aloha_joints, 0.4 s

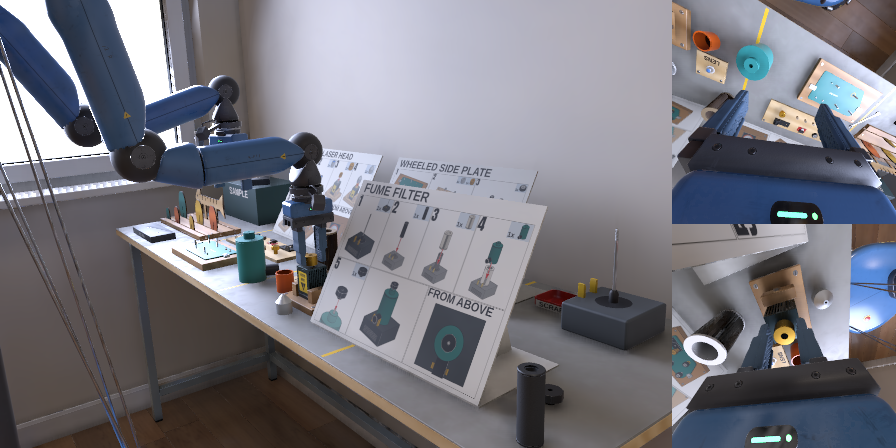R joints 22 6 86 0 -93 -91, 445 -365 864, 0 0 -100, -93 36 0, 35. L joints -32 25 82 0 -107 32, 506 -53 990, 0 0 -100, 0 100 0, 94. Torso joints 803. Base. Camera -409 -1196 1208, 73 65 -23, 65 -76 -5
[-0.563, 0.443, 1.426, 0.000, -1.870, 0.563, 1.00, 0.390, 0.106, 1.509, 0.000, -1.615, -1.596, 0.37, 0.803, 0.000, 0.000, 0.000]

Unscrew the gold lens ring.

[-0.563, 0.443, 1.426, 0.000, -1.869, 0.563, 1.00, 0.390, 0.107, 1.508, 0.000, -1.615, -0.740, 0.37, 0.803, 0.000, 0.000, 0.000]
